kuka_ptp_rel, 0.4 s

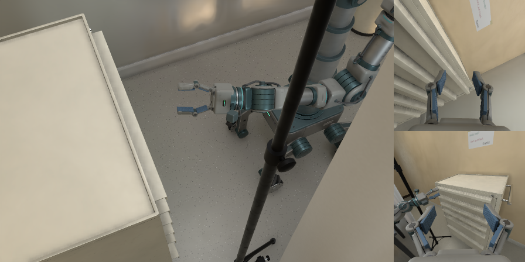R joints 29 67 -36 140 12 -30 -118, 474 -161 249, 82 57 -7, 57 -82 -6, 96. L joints 17 8 -4 97 -128 22 22, 659 185 136, 94 -34 11, -26 -44 86, 58. Torso joints 462. Camera 867 767 1080, -19 -44 -88, -91 41 -1

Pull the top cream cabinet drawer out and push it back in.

R: PTP_REL {A1 0.03, A2 -0.03, A3 -0.02, A4 0.06, A5 0.00, A6 -0.09, A7 -0.02}
L: PTP_REL {A1 6.52, A2 -11.22, A3 5.24, A4 -14.42, A5 -4.11, A6 -4.60, A7 3.70}
